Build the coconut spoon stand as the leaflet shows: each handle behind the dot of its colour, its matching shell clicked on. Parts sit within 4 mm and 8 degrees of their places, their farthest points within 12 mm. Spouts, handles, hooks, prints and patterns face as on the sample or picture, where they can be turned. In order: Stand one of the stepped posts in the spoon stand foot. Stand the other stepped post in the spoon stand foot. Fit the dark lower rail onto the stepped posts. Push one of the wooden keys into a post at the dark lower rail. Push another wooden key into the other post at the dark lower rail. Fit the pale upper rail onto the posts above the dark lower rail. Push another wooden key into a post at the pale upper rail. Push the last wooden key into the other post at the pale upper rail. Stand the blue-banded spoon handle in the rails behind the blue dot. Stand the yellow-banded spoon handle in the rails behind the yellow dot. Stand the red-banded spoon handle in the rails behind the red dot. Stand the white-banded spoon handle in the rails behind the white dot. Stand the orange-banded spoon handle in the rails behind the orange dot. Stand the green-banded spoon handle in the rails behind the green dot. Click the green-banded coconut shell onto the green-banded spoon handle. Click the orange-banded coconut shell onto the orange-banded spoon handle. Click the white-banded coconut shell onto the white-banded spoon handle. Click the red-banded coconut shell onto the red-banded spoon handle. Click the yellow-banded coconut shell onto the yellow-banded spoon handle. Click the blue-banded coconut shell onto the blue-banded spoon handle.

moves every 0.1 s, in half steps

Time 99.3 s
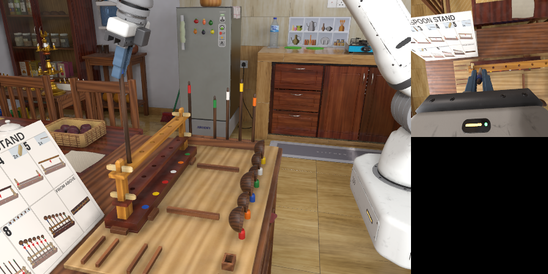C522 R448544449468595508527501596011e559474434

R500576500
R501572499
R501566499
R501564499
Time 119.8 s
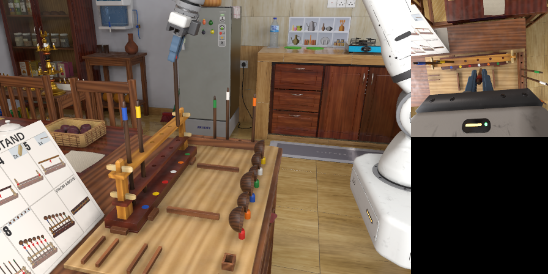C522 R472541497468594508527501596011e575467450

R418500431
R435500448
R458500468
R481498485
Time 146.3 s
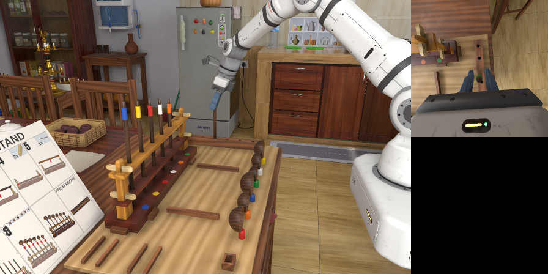C522 R505598568467594508528501596026e571496495

R497508500
hold
R501500499500500500474
hold
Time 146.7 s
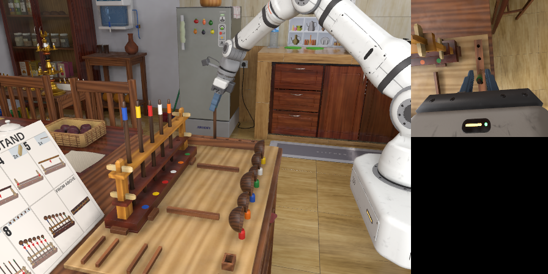C522 R505598568467594508528501596026e571497495

hold
hold
hold
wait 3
R500484500
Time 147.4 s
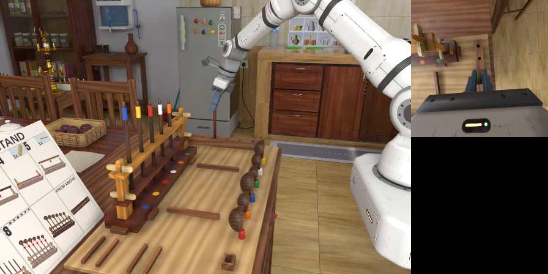C522 R505598568467594508528501596011e571497495

R500466500
R499444496
R498430489
R492420467
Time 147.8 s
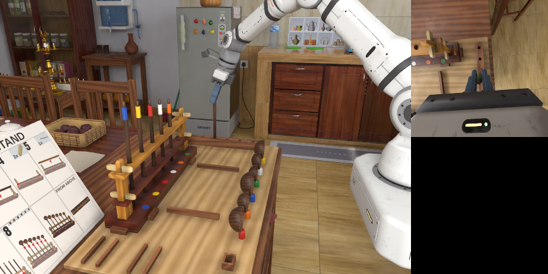C522 R504589567467594509528501596011e573493492

R486414445
R480414427
R478416421
R472420420
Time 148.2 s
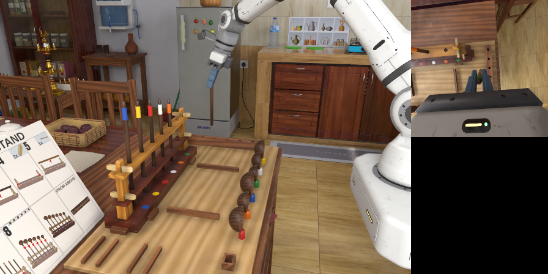C522 R501572554467594509528501596011e575481481

R462422424
R445426429
R430436439
R415456461
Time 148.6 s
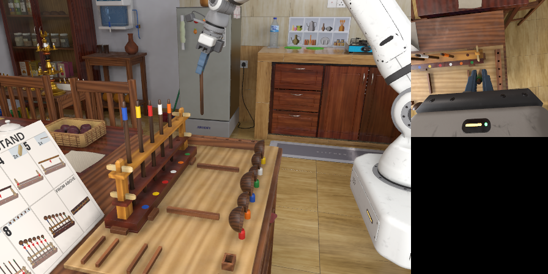C522 R493558541468594509528501596011e574476471

R409476482
R424494498
R449502505
R477502504
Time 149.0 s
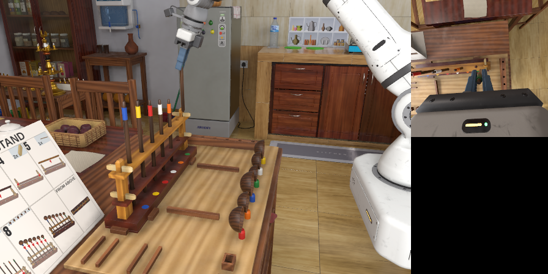C522 R475554537468594508528501596011e565482472

hold
R500500500
hold
hold
R494504490
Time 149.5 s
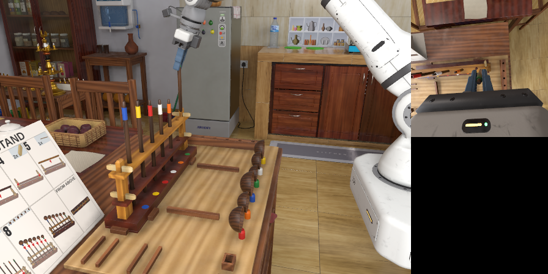C522 R474554537468594508527501596011e565483473

R486508481499498499500
R483516478
R487524482
R494528490
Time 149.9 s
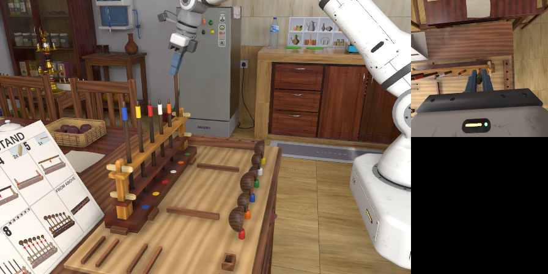C522 R472558533468595507527501596011e563484472

R499528496
R500532500
R500540500
R501556499
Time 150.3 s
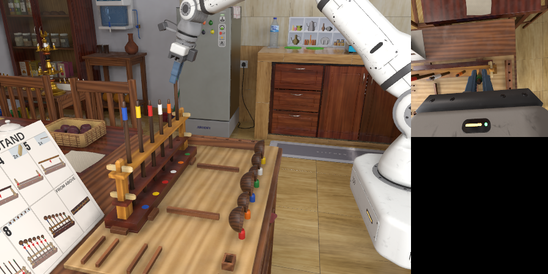C522 R471565533468594507527501596011e562485472

R501570499
R501574499
R500570500
R500564500
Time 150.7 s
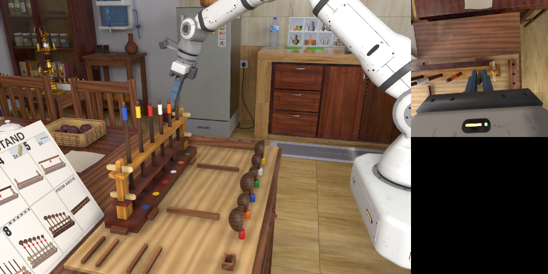C522 R472580533468595507527501596011e559488474

R501564499
R500554500
R500540500
R501520501
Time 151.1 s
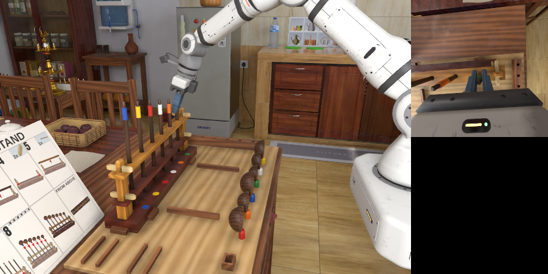C522 R472590533468595508527501596011e557492476

hold
hold
hold
R500504500
R499508499501500501511
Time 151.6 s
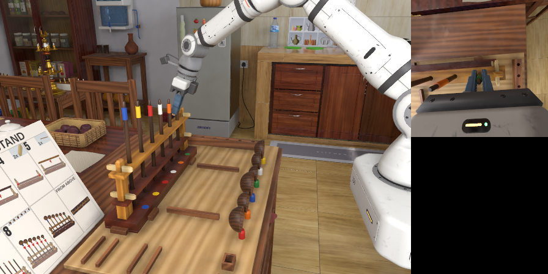C522 R472591533468594508527501596011e556492476

hold
hold
hold
hold
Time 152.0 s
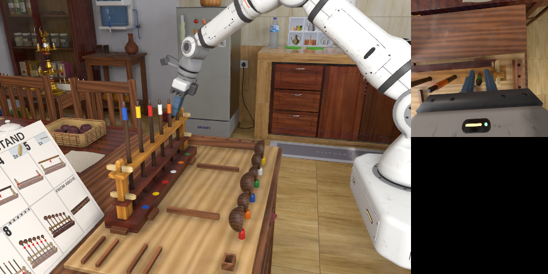C522 R472592533468594508527501596022e556492476

hold
hold
R506486498
R511470498
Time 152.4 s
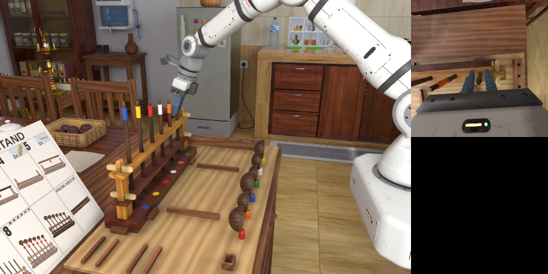C522 R472590533468594508527501596022e557492476

R520446496
R526434493
R534442484
R543462473499500499540
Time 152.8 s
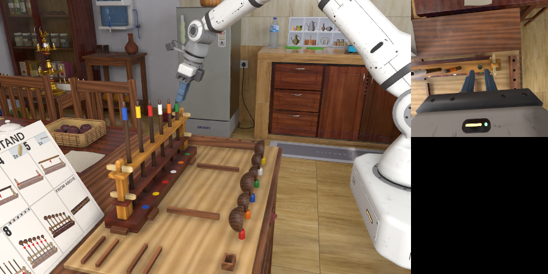C522 R478579531467594508527501596022e562484473

R561486454499500496500
R577498439499500496500
R589508429499500496500
R592512426499500496500
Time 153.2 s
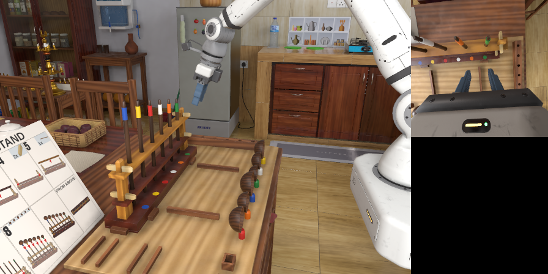C522 R494578519470595508527501596044e572474465

R592516426498500494500
R589516426498500494500
R591516428498500494500
R591516428498500494500
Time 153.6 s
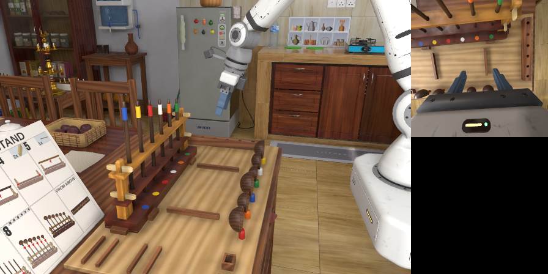C522 R512582504473596507527501596062e583465456

R591516428498500494500
R591514428498498494500
R589514429499498493500
R582514435
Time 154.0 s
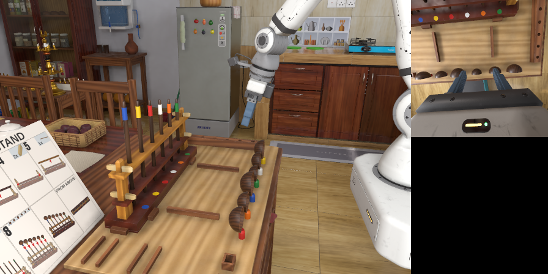C522 R528584491476597506527501596062e594460447

R561512451
R540506467497502497500
R519502486
R506502495499500499500
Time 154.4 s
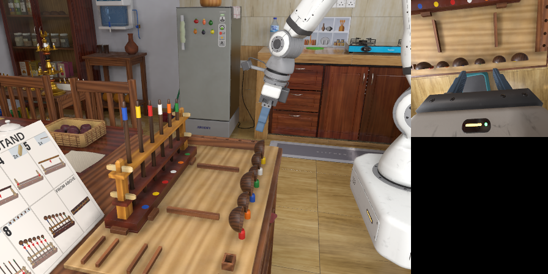C522 R538585484478597505527501596062e600458442

hold
hold
hold
R500502500
R500512500e500514500
